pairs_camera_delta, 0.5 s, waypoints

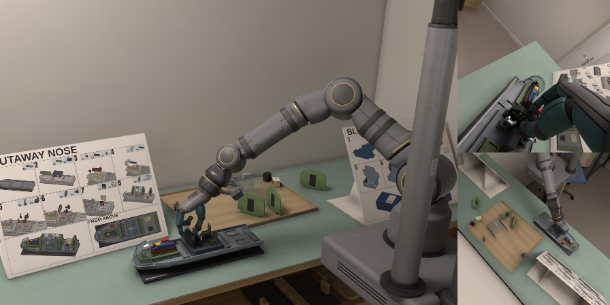R -100 204 1273, -7 95 31, -92 5 -38, 8, tips 13 24 104, 13 54 105, 6 36 62. Base. Camera 710, 2 -94 -34

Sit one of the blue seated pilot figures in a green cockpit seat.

position x=+6 y=-30 z=+11 rotation rx=-1.0 ry=+5.2 rz=+1.4 grip=+5 thumb thumb_x=+0 thumb_y=-4 thumb_z=+0 index index_x=+0 index_y=+4 index_z=+0 middle middle_x=+0 middle_y=+0 middle_z=+0 | base forward=+0 left=-1 turn_left=+0.0
